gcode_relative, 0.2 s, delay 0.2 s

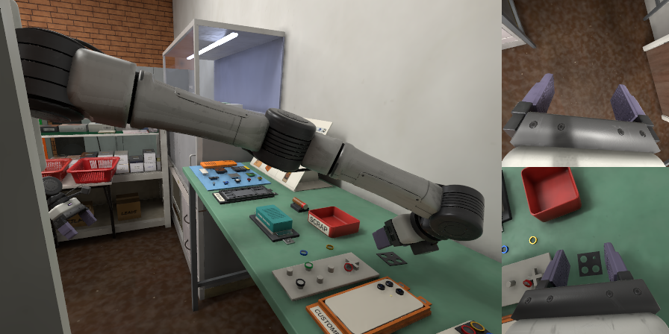R 303 -809 900, 65 29 -71, 41 -91 0, 58. L 435 157 728, 5 -62 -78, -99 -14 4, 94. Base. Camera -291 -581 1208, 95 17 -27, 19 -98 3

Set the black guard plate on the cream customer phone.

T1 G91 G1 X-0.7 Y-1.1 Z-13.5 A0.3 B-0.1 C-0.2 S58.0
